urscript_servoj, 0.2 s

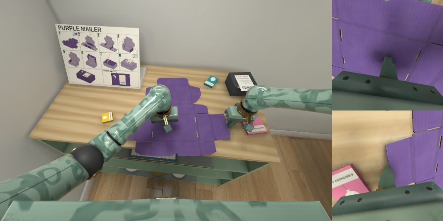R joints 82 51 -114 91 102 -58 56, 448 -291 815, 0 14 -99, -1 99 14, 0. L joints 37 0 -45 78 67 -116 85, 443 -6 815, 0 -14 -99, 0 99 -14, 0. Torso joints 373. Base. Head 0 55. Camera 125 0 1398, 57 0 -82, 0 -100 0
servoj([1.4243, 0.8841, -1.9970, 1.5819, 1.7736, -1.0169, 0.9828]) # right
rq_move(255) # right
servoj([0.6386, -0.0011, -0.7930, 1.3623, 1.1627, -2.0261, 1.4784]) # left
rq_move(255) # left
set_torso([0.373])
set_base([0.000, 0.000, 0.0000])
set_head([0.0016, 0.9615])

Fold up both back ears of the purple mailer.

servoj([1.4049, 0.9269, -1.9452, 1.5824, 1.8742, -0.9851, 0.8575]) # right
servoj([0.6370, 0.0015, -0.7933, 1.3549, 1.1570, -2.0122, 1.4665]) # left
set_base([0.000, 0.000, -0.0001])
